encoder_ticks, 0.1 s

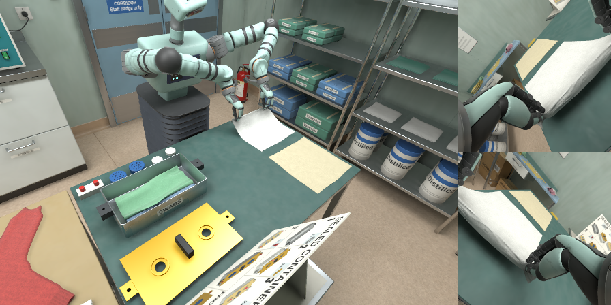R joints 121 28 -97 108 -141 90 -94, 478 61 905, 1 0 -100, 100 -1 1, 0, tips 13 35 103, 19 45 105, 4 44 104. L joints 117 89 -113 134 71 -64 101, 481 255 904, 0 0 -100, -100 1 0, 0, tips 11 -33 103, 20 -41 105, 4 -44 104. Torso joints 171. Base. Camera 1172 -620 1517, -56 52 -65, 64 76 6
3428,2372,943,3271,449,3070,975,0,13,35,103,19,45,105,4,44,104,3380,3064,767,3571,2857,1322,3194,0,11,-33,103,20,-41,105,4,-44,104,171,0,0,2048

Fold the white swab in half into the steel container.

3445,2384,954,3266,474,3072,952,0,15,46,99,17,36,101,4,41,102,3406,3072,777,3564,2906,1311,3164,0,14,-47,98,16,-30,100,4,-40,102,171,0,0,2048
